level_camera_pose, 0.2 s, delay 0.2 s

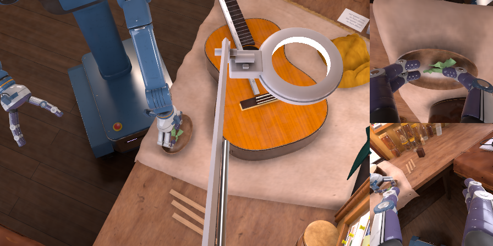R -554 1270 586, 56 50 -66, -82 23 -52, 126, tips 0 -75 146, 12 74 147, -12 74 147. L -154 1453 622, 10 99 -13, 38 8 92, 39, tips 0 28 129, 12 -27 131, -12 -27 131. Camera 1468, -7 91 42, 100 8 0
R361817397556550434418523448126t500500500i500500500m500500500 L461863405510599487538508592039t500500500i500500500m500500500

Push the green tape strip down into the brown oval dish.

L461865406510599487538508592039
